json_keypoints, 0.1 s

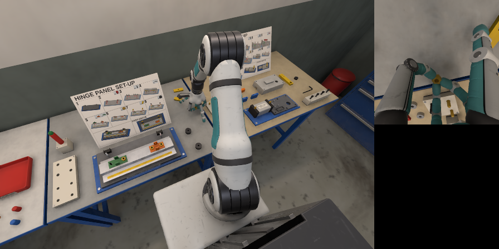R 596 -156 28, 0 0 -100, 34 -94 0, 15, tips 0 -16 133, 102 -33 139, 9 13 132, -9 12 132, -102 -33 138. Base. Head -23 55. Camera 9 157 818, 52 -23 -82, -40 -92 0
{"arm": {"points": [596.2, -156.6, 147.5, 590.2, -140.0, 27.6, 602.0, -172.6, 27.5], "thumb": [0.0, -15.5, 132.6], "index": [101.6, -33.0, 138.7], "middle": [8.7, 12.6, 132.2], "ring": [-9.1, 12.2, 132.5], "little": [-101.7, -33.2, 138.2]}, "base": [0.0, 0.0, 0.000], "head": [-0.409, 0.968]}

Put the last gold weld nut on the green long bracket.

{"arm": {"points": [574.9, -140.4, 185.6, 569.9, -131.2, 65.7, 579.3, -148.9, 65.6], "thumb": [0.0, -13.0, 130.8], "index": [101.2, -32.8, 139.0], "middle": [7.7, 10.7, 130.6], "ring": [-7.2, 9.2, 130.3], "little": [-98.1, -32.2, 140.9]}, "base": [0.1, 0.1, 0.000]}
